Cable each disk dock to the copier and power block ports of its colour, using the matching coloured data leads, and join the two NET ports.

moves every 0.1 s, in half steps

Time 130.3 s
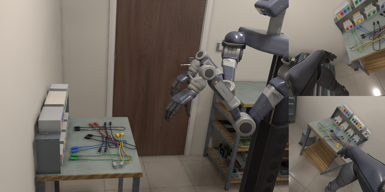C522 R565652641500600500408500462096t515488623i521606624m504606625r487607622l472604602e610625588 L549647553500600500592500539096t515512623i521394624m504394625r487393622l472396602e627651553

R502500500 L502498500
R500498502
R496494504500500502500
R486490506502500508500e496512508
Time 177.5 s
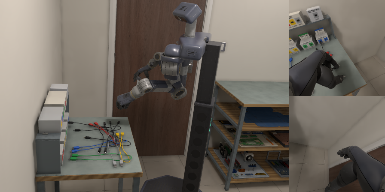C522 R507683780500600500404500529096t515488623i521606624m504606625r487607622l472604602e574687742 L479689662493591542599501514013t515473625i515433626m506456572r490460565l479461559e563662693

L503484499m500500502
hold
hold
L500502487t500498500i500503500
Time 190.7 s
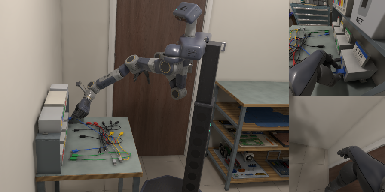C522 R507683780500600500404500529096t515488623i521606624m504606625r487607622l472604602e574687742 L405706650439576479468500595002t515465624i516440626m507455562r490457556l478458551e492627692

L501500498499502502500t500501500i500501500
L504504500496502511500t500501500i500499500
L511506500494504521500t500502500i500498500
L519506501494506523500t500503500i500497499
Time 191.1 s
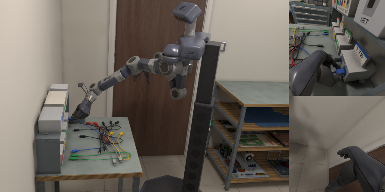C522 R506683780500600500404500529096t515488623i521606624m504606625r487607622l472604602e574687742 L406707650432570478470500595006t515467624i515437627m507455562r490457556l478458551e496630695

L525506501493506525500t500505500i500496499m500500502r500501502l500501501
L523506500493506525500m500503504r500504503l501503503
L519506501494506523500i500499500m500500505r500501505l501502505
L511504500i500501500m500502505r500501504l500501503
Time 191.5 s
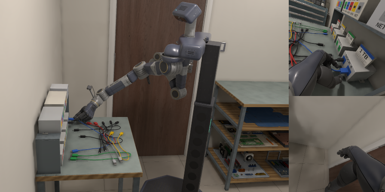C522 R507683780500600500404500529096t515488623i521606624m504606625r487607622l472604602e574687742 L410708650420555478474500597011t515471624i515433626m507457566r490460559l479461554e507639699

L505502498499500504500m500500507r500499505l500500502
Lr500501505l500500502
Lt500500501m499499504
L500498500t500498501i500505500m499499502r500501503l501500504
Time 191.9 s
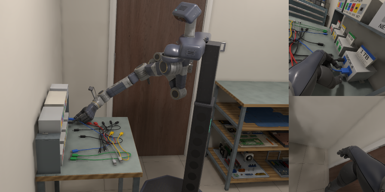C522 R507683780500600500404500529096t515488623i521606624m504606625r487607622l472604602e574687742 L410708650419554478474500597011t515472624i515434626m507457573r490460565l478461557e508640699

L497496497t500496501i500506500r500500501
L493496495502502501500t500495500i500506500m500500501
Lt500494500i500507500
Lt500494500i501506500
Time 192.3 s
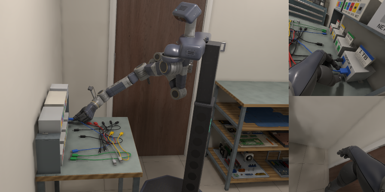C522 R507683780500600500404500529096t515488623i521606624m504606625r487607622l472604602e574687742 L409708650418554479475500597005t515468625i515440626m506456574r490460566l479461560e507640699

Lt500495500i501507500
Lt500498499i501506499
Lt501493497i502510496m500500499r500500499l500500499
L497500501500498500500t501490497i502513496m500500497r500500498l500500498
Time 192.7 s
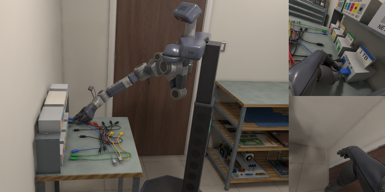C522 R507683780500600500404500529096t515488623i521606624m504606625r487607622l472604602e574687742 L409708650418554479475500597000t515463624i516445626m506456574r490460566l479461560e507640699

Lt501490497i502512496r500500497l500500497
L497498501t501490497i502512496m500500497r500500497
Lt501489497i502513495m500500497r500500497l500500498
Lt502488497i503514495m500500497r500500497l500500498
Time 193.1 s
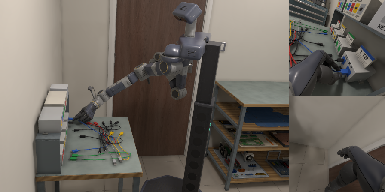C522 R507683780500600500404500529096t515488623i521606624m504606625r487607622l472604602e574687742 L409708650419554478474500596000t514461624i516446626m506456570r490460562l479461557e507640699

Lt502487496i503515494m500500497l500499498
L496498500t502486495i503517493m500500497r500499498l501499498
L493496502t502486495i502518493l500499498
Lt502485494i503519492m500499498r499499498
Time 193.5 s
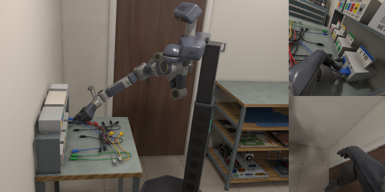C522 R507683780500600500404500529096t515488623i521606624m504606625r487607622l472604602e574687742 L409708650419554478473500596000t515460624i517445626m506456567r491460560l479460554e507640699

L493498502t503484494i504521492m500499498l500499498
L489500502t503483493i504522491r500499498
L484500503t503482492i504523490m500500498r500499498
L481500506
